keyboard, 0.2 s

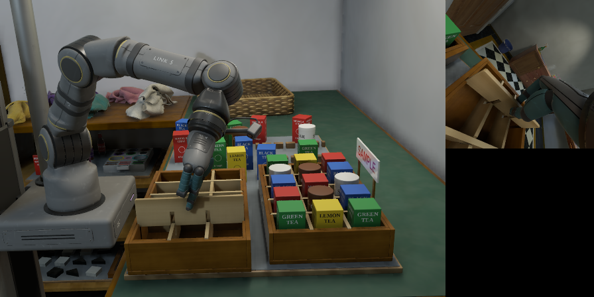R -68 312 679, -27 96 -4, -22 -11 -97, 0, tips 11 28 105, 14 43 105, 6 37 60. Base. Camera 415, -1 31 95, 100 4 0

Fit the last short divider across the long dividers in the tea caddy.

> f7 w2 k6
